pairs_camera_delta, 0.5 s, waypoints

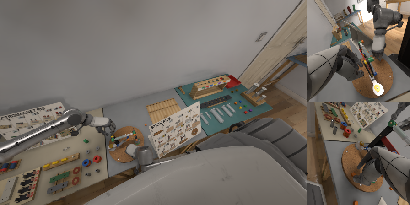R -145 368 723, 0 61 79, -87 -38 30, 12, tips 15 30 134, 16 71 135, 6 47 80, -11 43 71. L -287 198 659, 7 75 65, -94 28 -21, 11, tips 16 -37 134, 25 -64 136, 7 -64 135, -11 -65 131. Base. Head -24 52. Camera 856, 0 -61 -79

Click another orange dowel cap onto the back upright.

R: position x=+0 y=+0 z=+1 rotation rx=-0.1 ry=+0.0 rz=+0.1 grip=+4 thumb thumb_x=-1 thumb_y=-5 thumb_z=+1 index index_x=+0 index_y=+7 index_z=+1 middle middle_x=+0 middle_y=+0 middle_z=+5 ring ring_x=+0 ring_y=+0 ring_z=+0 | L: position x=-1 y=+0 z=+0 rotation rx=-0.1 ry=+0.0 rz=+0.0 grip=+1 thumb thumb_x=+0 thumb_y=+0 thumb_z=+0 index index_x=+0 index_y=+0 index_z=+0 middle middle_x=+0 middle_y=+0 middle_z=+0 ring ring_x=+0 ring_y=+0 ring_z=+0 | base forward=+0 left=+0 turn_left=+0.0
